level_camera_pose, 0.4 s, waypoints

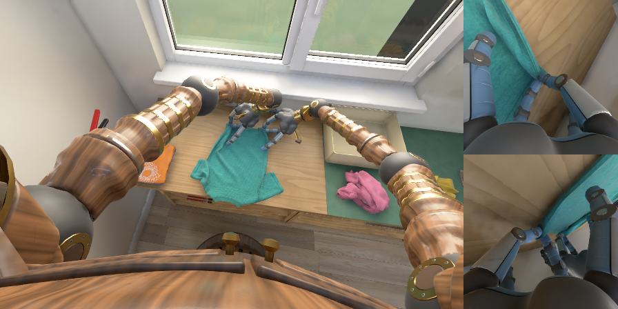R 176 894 621, -69 72 11, -71 -70 11, 0, tips 0 -10 180, 115 0 177, 0 9 180, -129 0 171. L 2 888 649, -61 79 10, -78 -62 12, 0, tips 0 9 180, 116 0 177, 0 -10 179, -116 0 176. Base. Camera 1765, 0 88 47, 100 0 0
R544723405431572511429430511000t500500500i500500500m500500500r500500500 L500722412439579510422438512000t500500500i500500500m500500500r500500500 B500500500

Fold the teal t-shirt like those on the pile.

Rt500530480m499461470r500500499 L500722412439579510422438512016t500513499i525500485m500490498r476500486
